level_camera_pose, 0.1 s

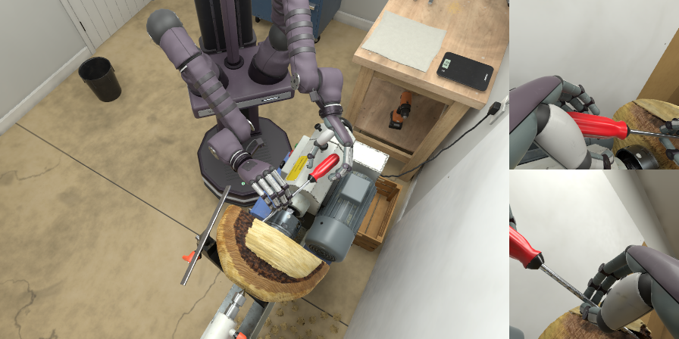R 55 812 343, 58 44 -69, 29 -90 -33, 3, tips 16 33 139, 21 51 140, 4 51 140, -12 52 136, -28 54 121. L 157 813 437, -45 57 -68, -79 10 61, 52, tips 14 -9 139, 21 -80 141, 4 -72 141, -12 -71 136, -28 -76 120. Camera 2053, -3 88 48, 100 3 0
R514703336558544431529410467003t500500500i500500500m500500500r500500500l500500500 L539703359455557432421510561052t500500500i500500500m500500500r500500500l500500500

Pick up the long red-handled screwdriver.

R514703336560535428523406474000t499507499r500501500 L539703359455557432421510561050t501500501i500506501m500497500r500497499l500498500
